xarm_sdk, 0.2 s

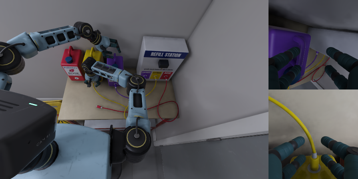R 500 11 50, 2 8 -100, 7 99 9, 27, tips 19 -22 132, 19 21 131, -19 22 131, -19 -22 131. L 597 -144 275, 18 -61 -77, 22 -74 64, 44, tips 19 30 131, 19 -30 131, -19 -30 131, -19 30 131. Base. Camera 56 -185 841, 45 -11 -89, -3 -99 11
right.set_servo_cartesian([500.0, 10.7, 50.4, 175.1, 0.9, 176.1])
right.set_gripper_position(204)
right.move_thumb(18.7, -22.0, 131.6)
right.move_index(18.6, 20.9, 131.1)
right.move_middle(-18.6, 22.0, 131.4)
right.move_ring(-18.6, -21.8, 131.4)
left.set_servo_cartesian([597.2, -144.5, 275.2, 140.2, -0.1, 16.5])
left.set_gripper_position(333)
left.move_thumb(18.6, 29.7, 130.9)
left.move_index(18.6, -30.2, 130.9)
left.move_middle(-18.6, -30.2, 130.9)
left.move_ring(-18.6, 29.6, 131.1)
base.move(0.0, 0.0, 0.0)

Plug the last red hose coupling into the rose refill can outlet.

right.set_servo_cartesian([492.4, 8.5, 68.7, 175.1, 0.8, 177.1])
right.set_gripper_position(205)
right.move_thumb(18.9, -21.3, 131.7)
right.move_index(18.6, 21.9, 131.1)
right.move_middle(-18.6, 22.2, 131.9)
right.move_ring(-18.6, -21.5, 131.7)
left.set_servo_cartesian([593.0, -126.8, 279.4, 140.2, -0.1, 16.5])
left.set_gripper_position(336)
left.move_thumb(18.6, 29.5, 131.2)
left.move_index(18.6, -29.8, 130.9)
left.move_middle(-18.6, -30.3, 130.9)
left.move_ring(-18.6, 29.9, 131.1)
base.move(0.3, 0.0, 0.0)
